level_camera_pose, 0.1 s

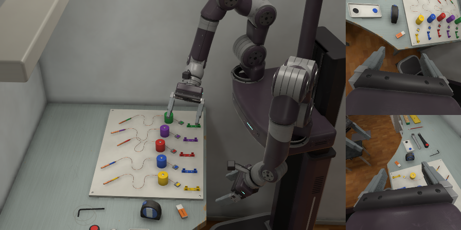R 28 1086 1390, -24 58 -78, -97 -11 22, 94. L 166 1173 1121, -55 75 37, 38 -16 91, 94. Base. Camera 1361, 0 61 79, 100 1 0
R507772597476558422403489522094 L541793530445575537538484591094 B500500500

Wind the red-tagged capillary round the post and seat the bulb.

R507771598476557422403489522094 L541793531445575536538484591094 B503508519
